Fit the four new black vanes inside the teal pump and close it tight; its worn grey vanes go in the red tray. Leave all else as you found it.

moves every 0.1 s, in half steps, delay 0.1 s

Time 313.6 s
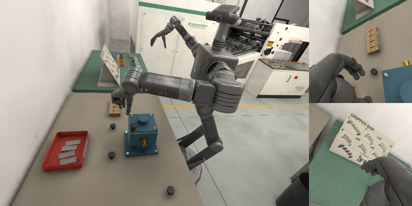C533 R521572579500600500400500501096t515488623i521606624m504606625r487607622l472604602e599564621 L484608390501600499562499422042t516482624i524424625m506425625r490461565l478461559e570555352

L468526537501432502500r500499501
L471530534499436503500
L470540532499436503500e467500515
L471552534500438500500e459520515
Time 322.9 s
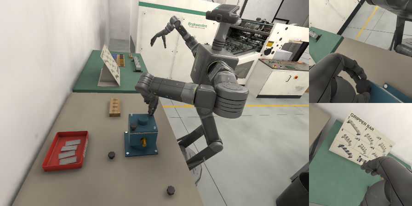C533 R521573580500600500400500501096t515488623i521606624m504606625r487607622l472604602e600564621 L517618404500600500460500408024t515473624i524435625m506435625r490457556l478458551e575558350

L499502498499620498500
L500502500499620498500e416480554
L500502500500622500500e432474551
L500502500500618500500t501482495i499509498m500508497
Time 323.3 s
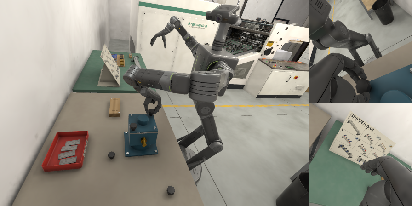C533 R521572580500600500400500501096t515488623i521606624m504606625r487607622l472604602e599564621 L517618404500600500404500473024t515474624i524436625m506435625r490457556l478458551e555553360

L500502500500586500500t500493498i499504499m500504499
L500502500500542500500t500501500i500499500m500499500e484492516
L500502500500512500500t499501500
L500502500498492501500t499501500i500498500m500498500
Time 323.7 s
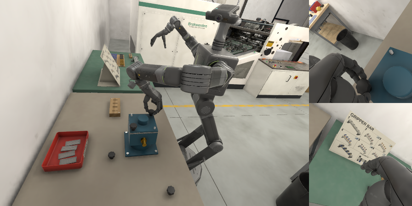C533 R521573580500600500400500501096t515488623i521606624m504606625r487607622l472604602e599564621 L517618404500600500403500524026t516475624i524434625m506434625r490457556l478458551e548551366

L499500498500452500500t499502500i500498500m500498500
L499500498500410500500t499504500i500495500m500495500
L501500497500386500500t500503500i500495500r500501502l500500503e549510462
L501498497500380500500m500496500r500502506l500501503
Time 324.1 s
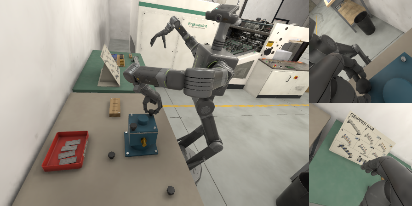C533 R521573580500600500400500501096t515488623i521606624m504606625r487607622l472604602e599564621 L517618405500600499402500478034t515478624i524430625m506430625r490457556l478458551e551552363

L501498497501382502500r500501504l501502506
L502498499501382502500r500503504l500501503e589520451
L502498499501382502500r500502503l500500503
L502498499503380501500r500501503l500500502
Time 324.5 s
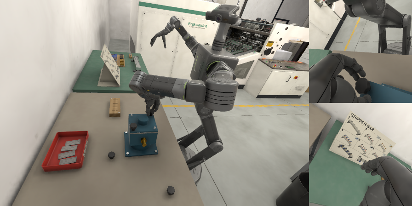C533 R521573580500600500400500501096t515488623i521606624m504606625r487607622l472604602e599564621 L517618404500600499456499410037t515479624i524428625m506427625r490460562l478460556e567555353

L502498499503386501500r500500502
L500498500500392500500r500500502
L500498500500400500500r500499502l501500501
L499498503501408502500
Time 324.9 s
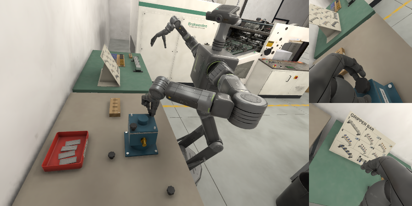C533 R522572579500600500400500501096t515488623i521606624m504606625r487607622l472604602e599564621 L517618404501600500537499407037t515479624i524427625m506427625r490461565l478460558e589564346

L499498503500414500500l500501501
L499498503500416500500
L498500501500418500500
L497500499500418500500
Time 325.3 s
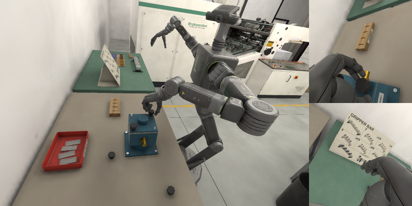C533 R522572580500600500400500501096t515488623i521606624m504606625r487607622l472604602e599564621 L518618404500600500585500448037t515479624i524427625m506427625r490460566l478461560e600569345

L497500499500414500500
L497498499500414500500
L496498501500414500500e427466508
L496498501500408500500
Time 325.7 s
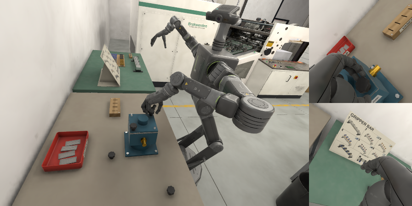C533 R522572580500600500400500501096t515488623i521606624m504606625r487607622l472604602e599564621 L518618404500600500600500508037t515479624i524427625m506427625r490460566l478461560e595567345

L496500499500402500500e378444532
L497502499499394498500
L497498499499386498500
L498498501499380498500t500496500i500505500m500504500e379466567
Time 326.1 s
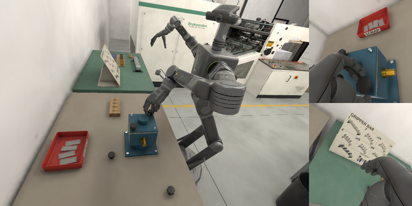C533 R521573580500600500400500501096t515488623i521606624m504606625r487607622l472604602e599564621 L517618404499600501567500574037t515479624i524427625m506427625r490460566l478461560e572556351

L498500501499380496500e401468567
L500498500497410497500t500496500i500505500m500504500e436472549
L501498497497458499500t500497500i500505500m500504500
Lt500497500i499500500m500504500
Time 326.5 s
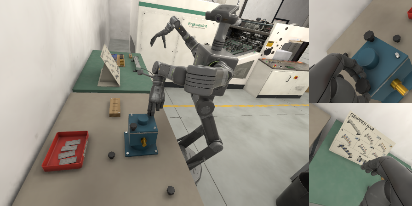C533 R521573580500600500400500501096t515488623i521606624m504606625r487607622l472604602e599564621 L517618405499600500501501600029t515475624i524432625m506431625r490460566l478461560e552550363

Lt500501500i499501500m501500500
Lt501492499i499504499m500502499r500500499l501500499
L500500500502530499500t501484496i499509498m500506498r500500497l501500497
L500500500502578499500t501479494i499511497m499509497e547498469
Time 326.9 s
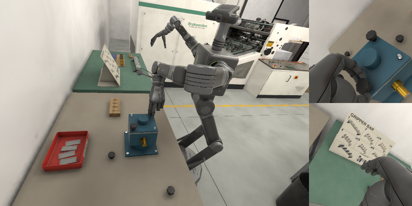C533 R521573580500600500400500501096t515488623i521606624m504606625r487607622l472604602e599564621 L517618404499600500503500600026t515474624i524434626m506433625r490460565l479461559e551550364

L501500497500610500500r500500497l501500497
L501500497500618500500t502480494i499512497m500510497r500500497
L501500497500614500500r500500497l501499498
L501500497500608500500t501480494r500500497l500500498
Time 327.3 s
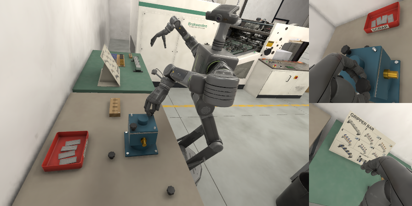C533 R521573580500600500400500501096t515488623i521606624m504606625r487607622l472604602e599564621 L517618404500600500573499568024t515473624i524434626m506434625r490460561l479461555e566552354

L500500500500600500500r500500497l500500498
L500500500500594500500
L500500500503588501500r500499498l500499498
L500500500502584499500
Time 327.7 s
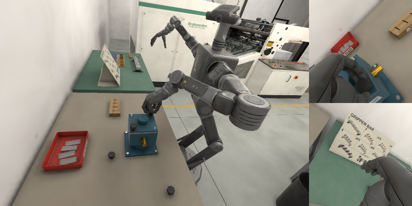C533 R521572580500600500400500501096t515488623i521606624m504606625r487607622l472604602e599564621 L517618404500600499600500502024t515473624i525434626m506434625r491460558l479461553e592565345

L500500500502584499500
L500500500502584499500r499499499l500499499
L499500498502582499500
L500500500500584500500
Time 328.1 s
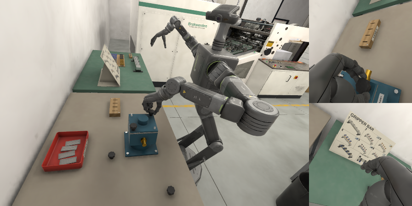C533 R521573580500600500400500501096t515488623i521606624m504606625r487607622l472604602e599564621 L517618404500600500582500443024t515473624i525434626m506434625r490459557l479459551e600569345

L500500500500586500500r500499499l500499499
L499500498499592498500
L499500498499598498500
L500500500500608500500
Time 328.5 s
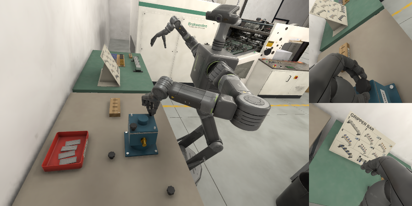C533 R521573580500600500400500501096t515488623i521606624m504606625r487607622l472604602e599564621 L517618404500600500530500405024t514473624i525434626m506434625r490458556l478458551e592565346

L500500500500614500500e396466529
L500500500500620500500
L500500500500620500500
L500500500500620500500e404478549
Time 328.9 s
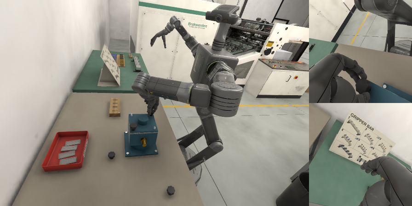C533 R521573580500600500400500501096t515488623i521606624m504606625r487607622l472604602e599564621 L517618404500600500448500415024t514473624i525435626m506434625r490458556l478458550e571558351

L500500500498620501500e416472552
L502500499498620501500e430476549
L502500499498620501500e443480545
L502500499498600501500t501488497i499506498m500505498
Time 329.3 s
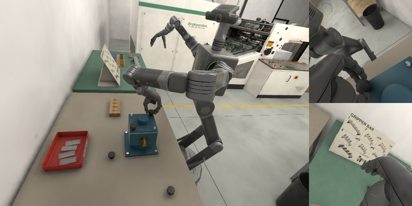C533 R521573580500600500400500501096t515488623i521606624m504606625r487607622l472604602e599564621 L517618404500600500401500487024t515473624i525435626m506434625r490458556l478458550e553554361

L502500499498560501500t500499500i500501500m500501500
Lt499501500i500499500m500499500
L501500497501500502500t499501500i500498500m500498500
L499500498501470502500t499501500i500498500m500497500
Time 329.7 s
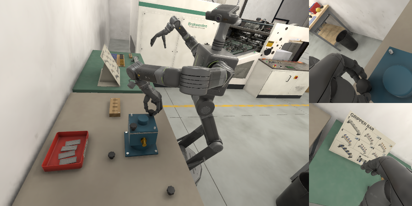C533 R521573580500600500400500501096t515488623i521606624m504606625r487607622l472604602e599564621 L517618405500600500403500524027t516476625i525433626m506433625r490458556l478458550e548552366

L499500498500426500500t499502500i500497500m500497500e523504480
L501500497500392500500t500504500i500494500m500495500r500501502l500501501
L501498497500382500500i499496500r500501506l501502505
L501498497500380500500t500501500r500501505l500502504e573514452
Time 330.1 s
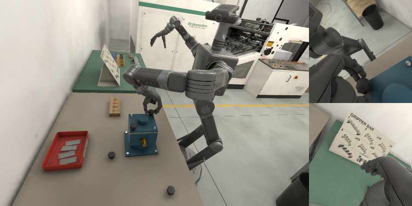C533 R521573580500600500400500501096t515488623i521606624m504606625r487607622l472604602e600564621 L517618405500600499406500465035t515478624i525428626m506429625r490459557l478459551e553553361

L501498497501380502500l501501506
L501498497501380502500r500500502
L502500499501380502500r500500502l501501504
L502498499501384502500r500500502l500500502
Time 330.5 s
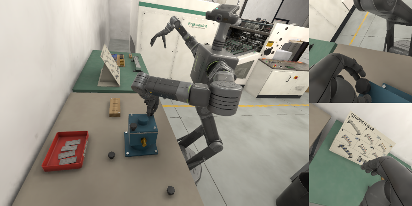C533 R521573580500600500400500501096t515488623i521606624m504606625r487607622l472604602e600564621 L517618404501600499468499405037t515479624i524427626m506427625r490459562l479460558e570558351

L500498500501388502500r500500502l500500501
L500498500501396502500r500500502
L501498502503404501500r500500502
L499498503502410499500
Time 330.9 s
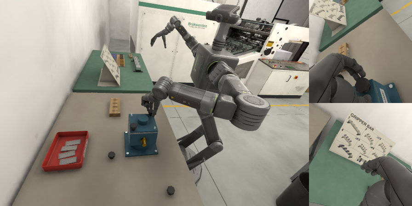C533 R522572579500600500400500501096t515488623i521606624m504606625r487607622l472604602e599564621 L517618404500600500547500412037t515479624i524427626m506427625r490459565l479461559e591565346

L498498501500414500500
L498500501500416500500e523514501
L498500501500418500500
L498498501500416500500
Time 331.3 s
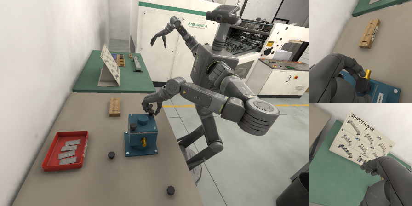C533 R522573580500600500400500501096t515488623i521606624m504606625r487607622l472604602e599564621 L518619404500600500590500456037t515479625i524427626m506427625r490459566l479461559e600568345

L498498501500416500500
L496500499500414500500e437472505
Re504498501 L496500499500408500500e407458512
L496498499500400500500
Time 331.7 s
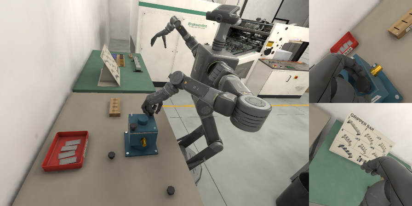C533 R522572580500600500400500501096t515488623i521606624m504606625r487607622l472604602e599564621 L518618404500600501598500518037t515479625i524427626m506427625r490459566l479461559e593566345

L496500499499394498500
L498500501499386498500e360452556
L498500501497380499500t500495500i500506500m500505500
L499500498497378499500e393470567
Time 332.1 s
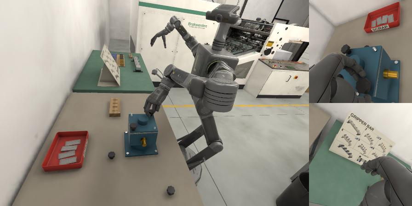C533 R521573580500600500400500501096t515488623i521606624m504606625r487607622l472604602e599564621 L517618404499600501555500583036t515479625i524428626m506427625r490459566l479461559e567556353

L500500500499398498500t500495500i500507500m500505500e428462556
L500498500499444498500t501500500i500507500m500505500
Lt501498499i500503499m500501499
Lt501490498i499506498m500505498r500500499l500500499
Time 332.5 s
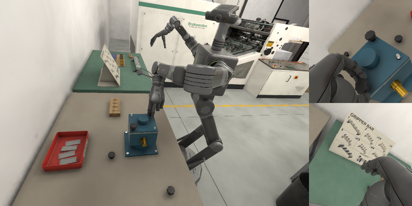C533 R521573580500600500400500501096t515488623i521606624m504606625r487607622l472604602e599564621 L517618404499600499500501600027t515475625i525434626m506432626r490459566l479461559e551550364

Lt502481495i498509497m500508497r500500497l500500497
L502498499499518498500t502478493i498511496m500510496l501500497
L501498497499562498500r500500497e536496474
L501498497502602499500i498512496m499510496r500500497l501499498
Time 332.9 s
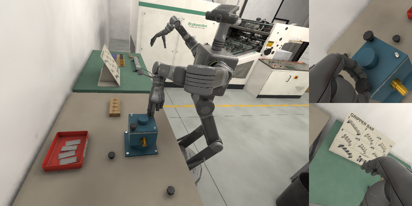C533 R521573580500600500400500501096t515488623i521606624m504606625r487607622l472604602e599564621 L517619405500600499511501599024t516473624i524435625m506433625r490459563l479461557e551550363

L503498497502618499500t501479494l500500498
L503498497501616502500r500500497l500500498
L501498497501610502500m500509497l500500498
L501498497500602500500r500499497l500499498
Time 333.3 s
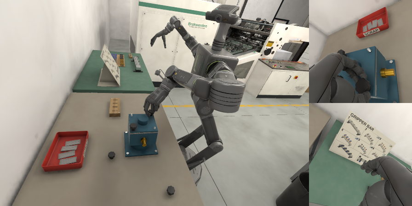C533 R521573580500600500400500501096t515488623i521606624m504606625r487607622l472604602e599564621 L517619405500600501582500557024t516473624i524435625m506434625r490460560l479460554e571555351

L501498497500594500500
L499498498501588502500
L499498498501586502500t499480494r499499498l500499498
L499498498502584499500
